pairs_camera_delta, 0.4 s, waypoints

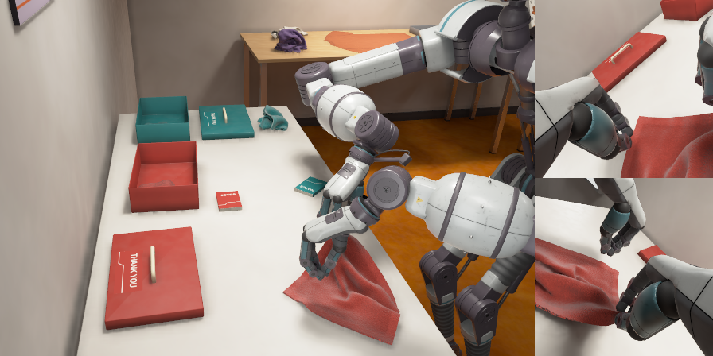R 181 119 1243, -5 89 45, -79 24 -57, 0, tips 23 50 152, 30 71 154, 6 68 153. L 121 200 1102, -3 88 47, 100 3 1, 0, tips 21 -50 153, 30 -65 155, 6 -63 154. Base. Camera 789, 2 -88 -47

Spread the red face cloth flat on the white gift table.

R: position x=+0 y=+0 z=+0 thumb thumb_x=+0 thumb_y=+10 thumb_z=-4 index index_x=+0 index_y=-9 index_z=-3 middle middle_x=+0 middle_y=-2 middle_z=-1 | L: position x=-5 y=+5 z=+4 rotation rx=-0.2 ry=+5.8 rz=+3.1 thumb thumb_x=+0 thumb_y=+3 thumb_z=-1 index index_x=+0 index_y=-4 index_z=+0 middle middle_x=+0 middle_y=-5 middle_z=+1 | base forward=+0 left=+0 turn_left=+0.0
